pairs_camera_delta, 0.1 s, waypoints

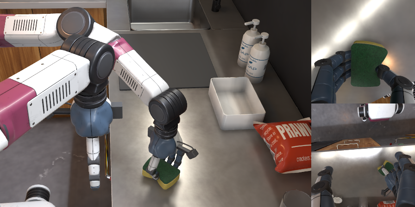R -125 103 776, -5 76 64, -11 -65 76, 126, tips 0 -75 145, 23 74 147, 0 74 147, -23 74 147. L 20 184 1056, -4 76 65, -62 49 -62, 39, tips 0 30 145, 23 -26 147, 0 -26 147, -23 -26 146. Camera 846, 4 -76 -65

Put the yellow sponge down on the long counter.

R: position x=+0 y=+0 z=+0 | L: position x=+0 y=-1 z=+0 rotation rx=+0.0 ry=+0.0 rz=-0.1 grip=-16 thumb thumb_x=+0 thumb_y=-9 thumb_z=-2 index index_x=+0 index_y=+4 index_z=-1 middle middle_x=+0 middle_y=+4 middle_z=-1 ring ring_x=+0 ring_y=+5 ring_z=-1
